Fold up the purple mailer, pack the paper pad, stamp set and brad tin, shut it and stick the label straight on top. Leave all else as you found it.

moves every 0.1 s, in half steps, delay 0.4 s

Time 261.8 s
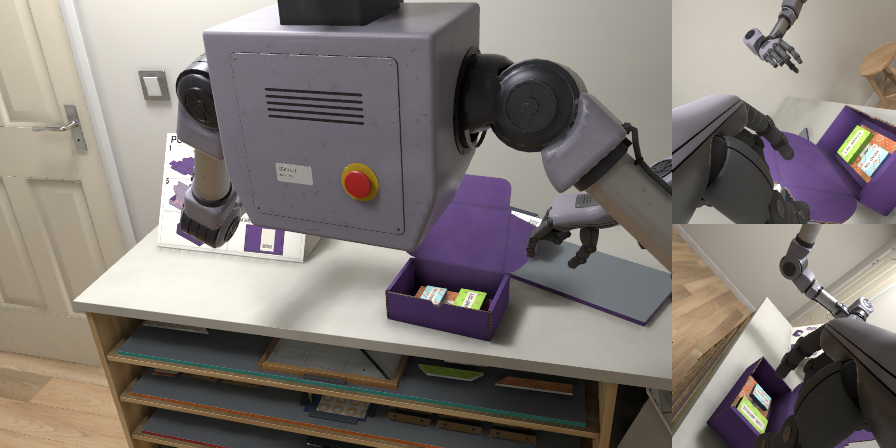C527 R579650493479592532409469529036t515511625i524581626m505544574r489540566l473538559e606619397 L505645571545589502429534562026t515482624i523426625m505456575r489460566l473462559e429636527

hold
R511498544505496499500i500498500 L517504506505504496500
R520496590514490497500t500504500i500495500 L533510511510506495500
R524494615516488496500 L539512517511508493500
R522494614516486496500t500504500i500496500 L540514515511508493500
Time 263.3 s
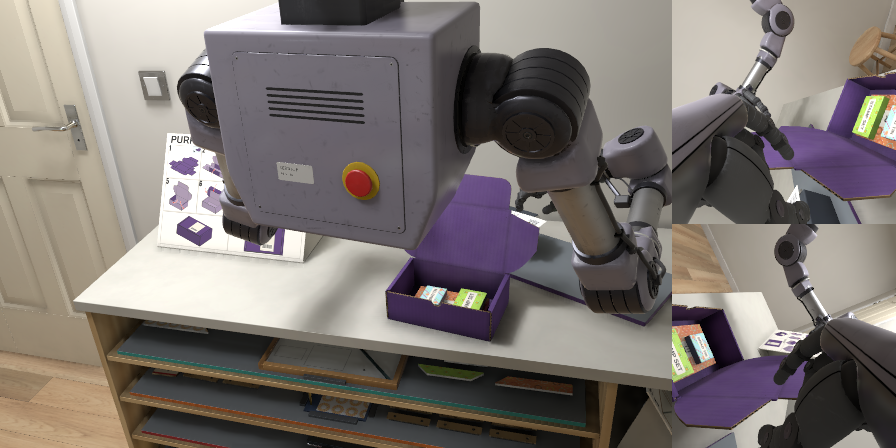C527 R583654546473582551405469499025t515518624i523574625m505544575r489540567l473538559e588639457 L525654577557582509444530577026t515482624i523426625m505456575r489460566l473462559e450639529

R498502499500502500500 L501502498
R494518499493508503500 L504518493493492503500
R486534496486516508500 L506534487484486507500
R484536495480520514500 L507536485478480510500
R489528498479522515500 L506528490475478510500
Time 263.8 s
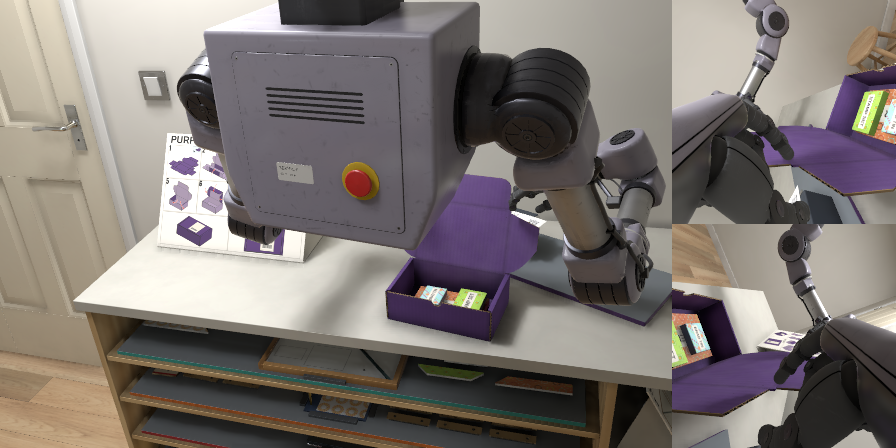C527 R583655548474581552405470499025t515518624i523574625m505544575r489540567l473538559e588639459 L526655578557581509445530578026t515482624i523426625m505456575r489460566l473462559e450639529

R496512502477520519500 L505512499471480508500
R500502504476518520500 L503502502470484507500
R500498504474518519500 L502498504470482510500
R500498500473520517500 L502498501472480511500
R501496498477524512500 L499496497476476513500
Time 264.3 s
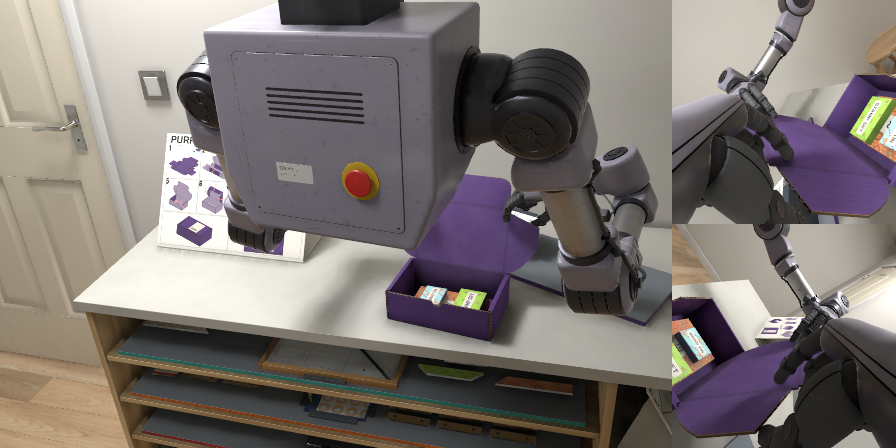C527 R580662547472586542410461521025t515518624i523574625m505544575r489540567l473538559e584641456 L527662575550586501431539561026t515482624i523426625m505456575r489460566l473462559e451641525

R500494496478526510500 L498496496479474515500
R499494495479528508500 L496496495481472512500
R498494496480530509500 L498496496482468510500t501499501
R496496495483532508500 L497494493483468508500
R496496495483534508500i500501500 L497494493483468508500
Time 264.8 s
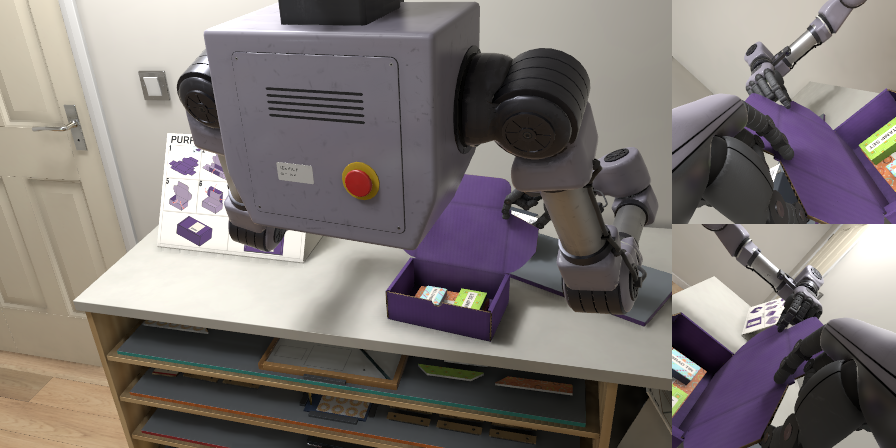C527 R580661547466590528423457547025t515518624i523574626m505544575r489540567l473538559e585641456 L527661574542590489417543536026t515482624i523426625m505456575r489460566l473462559e450641525

R494494494484534507500t502500501 L498496492485468510500
R493494496485534505500 L500496493489464510500
R491496495490536501500 L502496489494464510500
R489496495492536498500 L502496489498464508500t502500500i500499501
R487496494492536493500t503500500 L503496488500464507500t503500500
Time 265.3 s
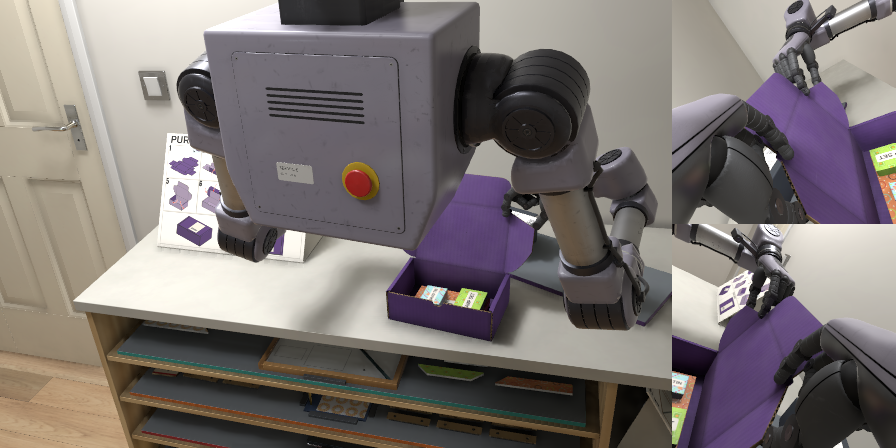C527 R579660546467592522444462573025t514518624i523574625m505544575r489540567l473538559e583643448 L526660573537592485408538504026t514482625i523426625m505456575r489460566l473462559e445643519

R486496496494536491500 L504496486502464508500
R485496498495536492500i500503501 L507496485504464509500t503500499i500497500
R485496498497534493500 L508496486505466508500
R489498498500522496500 L505496491505478503500i500496500
Rt503499499i500504500
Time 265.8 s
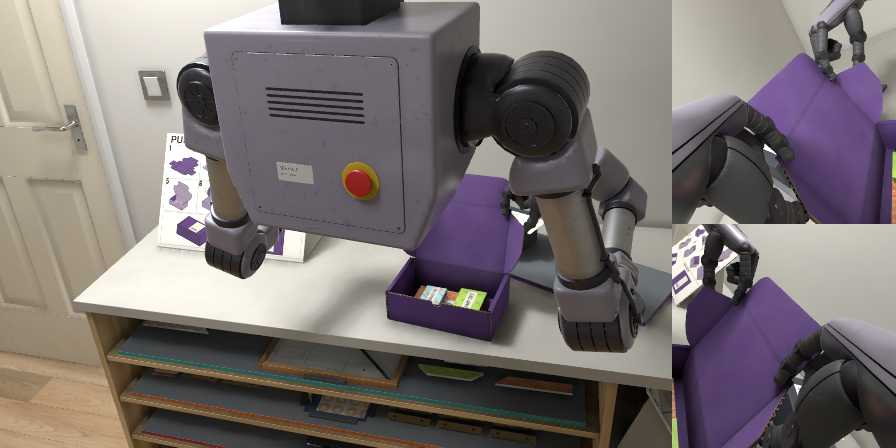C527 R577659544476594524467469589025t514518625i523573625m505544575r489540567l473538559e579645441 L526659570534594494408531475025t514482625i523427626m505456575r489460566l473462559e442645512

R500500500 Li500496500
hold
R500500500
R499500502502500501500t502497500i500505500 L500500500501500498500t502502501i500494501
R500496500515498502500t502493500i501510500 L498496499507502485500t502506500i501490500
